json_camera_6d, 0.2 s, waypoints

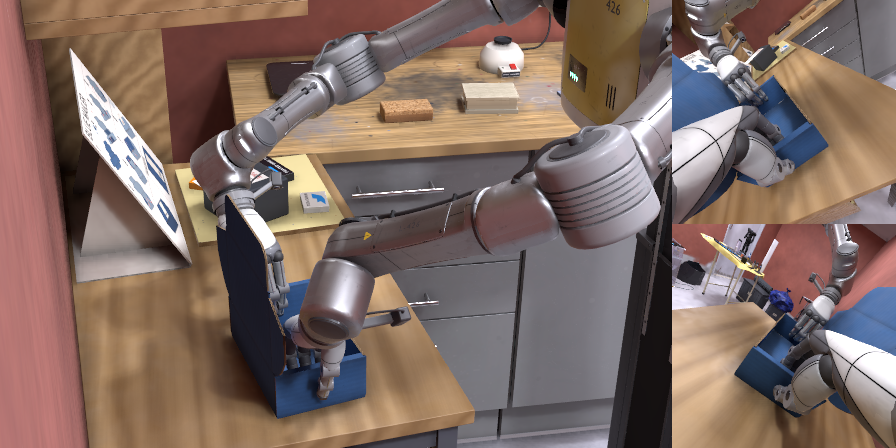R -102 122 1608, 9 95 30, 40 24 -88, 13, tips 17 40 132, 25 69 135, 7 69 135, -11 68 131. L -22 221 1438, 0 88 47, 35 44 -83, 3, tips 17 -42 133, 24 -62 135, 6 -62 134, -12 -62 131. Base. Camera 911, -1 -88 -47
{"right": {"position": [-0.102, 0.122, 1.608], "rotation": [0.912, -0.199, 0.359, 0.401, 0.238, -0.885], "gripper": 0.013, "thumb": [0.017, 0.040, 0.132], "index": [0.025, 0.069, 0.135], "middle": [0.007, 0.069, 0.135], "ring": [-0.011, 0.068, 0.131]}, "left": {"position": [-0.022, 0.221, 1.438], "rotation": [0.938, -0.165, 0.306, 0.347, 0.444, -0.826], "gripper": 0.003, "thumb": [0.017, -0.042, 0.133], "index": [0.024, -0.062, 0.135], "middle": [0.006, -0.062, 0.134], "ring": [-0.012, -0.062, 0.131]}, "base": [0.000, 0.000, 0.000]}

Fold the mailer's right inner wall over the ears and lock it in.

{"right": {"position": [-0.102, 0.131, 1.614], "rotation": [0.912, -0.200, 0.359, 0.391, 0.149, -0.908], "gripper": 0.000, "thumb": [0.020, 0.068, 0.119], "index": [0.022, 0.050, 0.129], "middle": [0.006, 0.059, 0.131], "ring": [-0.011, 0.064, 0.130]}, "left": {"position": [-0.021, 0.227, 1.440], "rotation": [0.937, -0.170, 0.304, 0.349, 0.441, -0.827], "gripper": 0.000, "thumb": [0.012, -0.070, 0.120], "index": [0.022, -0.043, 0.127], "middle": [0.006, -0.054, 0.131], "ring": [-0.011, -0.057, 0.129]}, "base": [0.000, 0.000, 0.000]}
